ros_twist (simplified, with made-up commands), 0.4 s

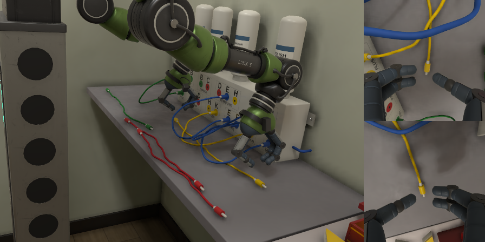R 379 -241 50, 13 -13 -98, 99 -9 15, 26, tips 0 -22 129, 12 21 130, -12 21 131. L 377 199 53, 18 9 -98, -97 21 -15, 26, tips 0 22 129, 12 -21 130, -12 -21 131. Base. Camera -192 -847 436, 46 82 -34, 88 -46 9

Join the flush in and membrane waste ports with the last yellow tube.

right_twist: {linear: {x: -0.001, y: -0.001, z: 0.001}, angular: {x: 0.00, y: 0.00, z: -0.02}}
right_gripper: {position: 0.026}
right_thumb: {thumb_x: 0.000, thumb_y: 0.000, thumb_z: 0.000}
right_index: {index_x: 0.000, index_y: 0.000, index_z: 0.000}
right_middle: {middle_x: 0.000, middle_y: 0.000, middle_z: 0.000}
left_twist: {linear: {x: -0.001, y: 0.001, z: -0.002}, angular: {x: 0.00, y: 0.00, z: 0.00}}
left_gripper: {position: 0.027}
left_thumb: {thumb_x: 0.000, thumb_y: 0.000, thumb_z: 0.000}
left_index: {index_x: 0.000, index_y: 0.000, index_z: 0.000}
left_middle: {middle_x: 0.000, middle_y: 0.000, middle_z: 0.000}
cmd_vel: {linear: {x: 0.000, y: 0.000}, angular: {z: 0.000}}
